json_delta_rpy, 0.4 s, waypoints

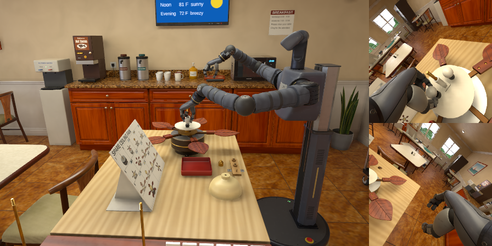R 520 -370 1174, 17 0 -99, 99 0 17, 41, tips 15 19 125, 24 75 125, 6 75 125, -10 40 66, -22 39 60. L 663 37 968, 0 -2 -100, -94 34 -1, 16, tips 15 -25 124, 15 -67 125, 7 -45 69, -10 -41 62, -22 -40 56. Base. Camera 573 1484 1437, 7 -95 -32, -100 -7 -1

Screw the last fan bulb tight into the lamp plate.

{"right": {"position": {"x": -0.2, "y": 0.2, "z": 0.1}, "thumb": {"thumb_x": 0.1, "thumb_y": -0.2, "thumb_z": 0.0}, "index": {"index_x": 0.0, "index_y": -0.5, "index_z": 0.0}, "middle": {"middle_x": 0.0, "middle_y": 0.1, "middle_z": 0.0}, "ring": {"ring_x": -0.1, "ring_y": 0.0, "ring_z": 0.0}, "little": {"little_x": 0.4, "little_y": -0.1, "little_z": -0.3}}, "left": {"position": {"x": -0.2, "y": 0.4, "z": 0.3}, "grip": 0.00, "thumb": {"thumb_x": -5.0, "thumb_y": -11.4, "thumb_z": -1.6}, "index": {"index_x": 4.8, "index_y": 12.3, "index_z": -2.8}, "middle": {"middle_x": -0.1, "middle_y": -0.1, "middle_z": -0.7}, "ring": {"ring_x": -0.1, "ring_y": 0.0, "ring_z": 0.0}, "little": {"little_x": 0.2, "little_y": 0.0, "little_z": 0.1}}}
